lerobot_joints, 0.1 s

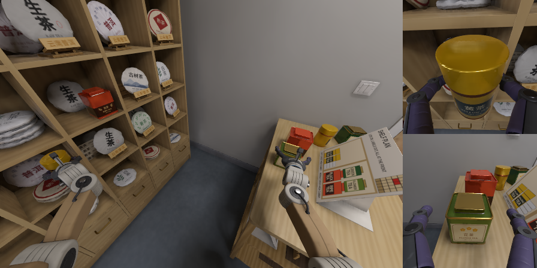R joints 16 5 -1 80 31 -22 92, 583 -465 993, 82 -51 -25, -53 -85 0, 126, tips 0 -73 146, 0 72 147. L joints 22 14 5 74 51 -33 92, 493 642 1003, 45 82 -34, 87 -49 0, 75, tips 0 51 146, 0 -41 146. Torso joints 614. Base. Head 0 38. Camera 103 1 1496, 79 0 -62, 0 -100 0
{"right_j1.pos": 15.9, "right_j2.pos": 5.5, "right_j3.pos": -1.0, "right_j4.pos": 79.6, "right_j5.pos": 30.8, "right_j6.pos": -21.7, "right_j7.pos": 92.3, "right_grip.pos": 100, "right_thumb_x.pos": 0.0, "right_thumb_y.pos": -72.6, "right_thumb_z.pos": 145.8, "right_index_x.pos": 0.0, "right_index_y.pos": 72.4, "right_index_z.pos": 146.7, "left_j1.pos": 21.9, "left_j2.pos": 13.8, "left_j3.pos": 5.3, "left_j4.pos": 73.6, "left_j5.pos": 50.7, "left_j6.pos": -32.6, "left_j7.pos": 91.7, "left_grip.pos": 60, "left_thumb_x.pos": 0.0, "left_thumb_y.pos": 51.0, "left_thumb_z.pos": 145.9, "left_index_x.pos": 0.0, "left_index_y.pos": -41.0, "left_index_z.pos": 146.3, "t1.pos": 613.7, "forward.pos": 0.0, "left.pos": 0.0, "turn_left.pos": 0.0, "pan.pos": 0.1, "tilt.pos": 37.9}

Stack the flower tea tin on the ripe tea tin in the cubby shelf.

{"right_j1.pos": 20.3, "right_j2.pos": 6.2, "right_j3.pos": 0.5, "right_j4.pos": 66.7, "right_j5.pos": 26.8, "right_j6.pos": -14.5, "right_j7.pos": 96.7, "right_grip.pos": 100, "right_thumb_x.pos": 0.0, "right_thumb_y.pos": -73.2, "right_thumb_z.pos": 145.8, "right_index_x.pos": 0.0, "right_index_y.pos": 72.3, "right_index_z.pos": 146.8, "left_j1.pos": 21.9, "left_j2.pos": 13.8, "left_j3.pos": 5.3, "left_j4.pos": 73.7, "left_j5.pos": 50.8, "left_j6.pos": -32.7, "left_j7.pos": 91.6, "left_grip.pos": 48, "left_thumb_x.pos": 0.0, "left_thumb_y.pos": 18.0, "left_thumb_z.pos": 141.8, "left_index_x.pos": 0.0, "left_index_y.pos": 2.0, "left_index_z.pos": 132.3, "t1.pos": 613.7, "forward.pos": 0.2, "left.pos": 0.0, "turn_left.pos": 0.0, "pan.pos": 0.0, "tilt.pos": 37.9}
